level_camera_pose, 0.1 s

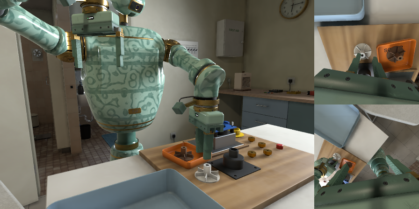R -155 -28 518, 0 100 0, -97 0 23, 110. L 125 222 506, -2 100 2, -24 -2 97, 35. Base. Camera 309, 0 17 99, 100 2 0
R461493380500600500403500523110 L531555377498600502476498597035 B500500500

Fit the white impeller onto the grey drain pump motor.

L532557375499600501460499592035
